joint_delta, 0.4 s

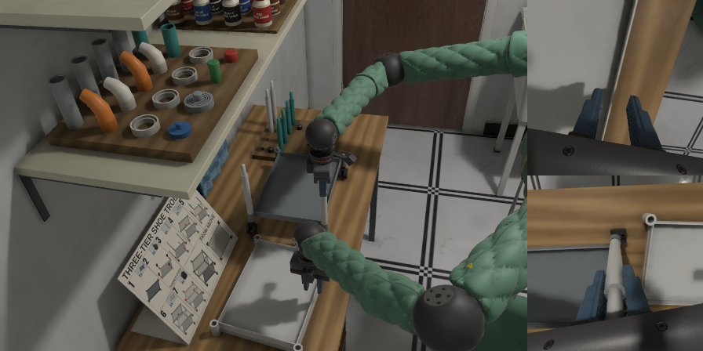R joints 72 15 -79 97 73 -98 68, 720 140 240, 0 0 -100, -19 98 0, 20. L joints 86 61 -112 107 -100 66 -46, 697 392 90, -1 0 -100, -100 7 1, 30. Torso joints 779. Base. Camera 446 1259 1298, 29 -70 -65, -95 -30 -10

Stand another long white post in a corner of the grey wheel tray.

R500499500499501499500515 B500500500
